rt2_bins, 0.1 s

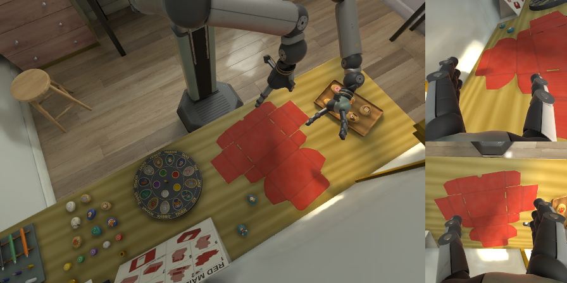R 513 47 258, -1 0 -100, -9 100 0, 126, tips 0 -75 145, 23 74 147, 0 74 147, -23 74 147. L 715 214 127, 45 -82 -34, -83 -26 -49, 126, tips 0 76 145, 23 -74 147, 0 -74 147, -23 -74 147. Base. Camera 804 -358 976, -31 13 -94, 49 87 -4

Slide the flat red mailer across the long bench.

0 134 122 110 128 128 132 0 128 128 128 128 128 128 128 128 128 128 128 128 128 128 128 128 128 128 0 128 128 128 128 128 128 128 128 128 128 128 128 128 128 128
